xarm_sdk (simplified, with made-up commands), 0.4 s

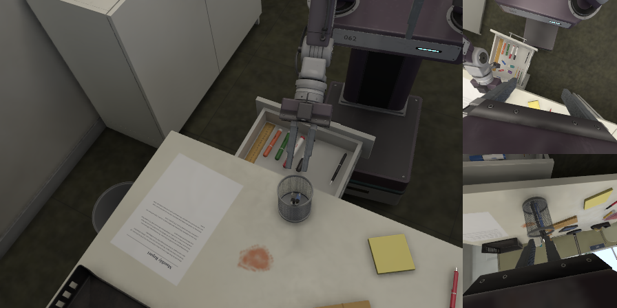R 606 -150 391, 86 6 -50, -6 100 2, 24. L 401 71 634, 0 0 -100, 0 100 0, 110. Camera 1067 -46 1219, -46 -26 -85, -33 94 -11
right.set_servo_cartesian([606.4, -149.6, 390.8, 177.9, 60.1, -178.6])
right.set_gripper_position(186)
left.set_servo_cartesian([400.7, 71.0, 634.4, 179.9, -0.2, 180.0])
left.set_gripper_position(850)

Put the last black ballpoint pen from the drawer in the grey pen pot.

right.set_servo_cartesian([514.0, -119.6, 349.0, 170.0, 42.8, -186.2])
left.set_servo_cartesian([401.0, 71.1, 634.1, 180.0, 0.0, 180.0])
